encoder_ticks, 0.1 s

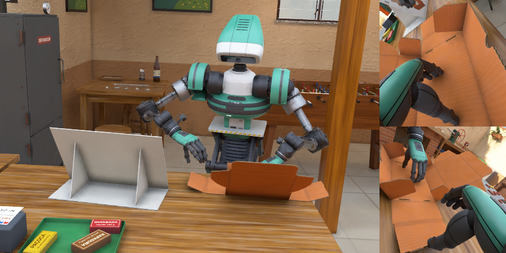R joints 50 48 -44 100 96 -55 -34, 517 -90 888, 2 34 -94, 42 85 32, 76, tips 15 0 125, 21 91 126, 4 92 125, -12 91 121, -27 97 106. L joints 22 38 -14 106 67 -78 -43, 475 191 796, 3 -1 -100, -41 91 -2, 90, tips 15 6 125, 20 -99 126, 4 -99 125, -12 -101 121, -28 -99 105. Torso joints 221. Base. Camera 2090 284 1461, -93 -24 -26, -26 96 4
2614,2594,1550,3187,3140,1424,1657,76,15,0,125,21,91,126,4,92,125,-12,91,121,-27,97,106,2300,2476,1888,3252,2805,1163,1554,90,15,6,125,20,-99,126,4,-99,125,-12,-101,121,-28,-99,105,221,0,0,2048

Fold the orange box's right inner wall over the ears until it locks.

2607,2577,1574,3128,3219,1362,1489,65,15,7,125,21,87,126,4,87,125,-12,86,121,-28,89,109,2296,2471,1883,3236,2804,1170,1543,75,15,-3,127,20,-99,127,4,-97,126,-12,-101,122,-28,-100,104,220,0,0,2048
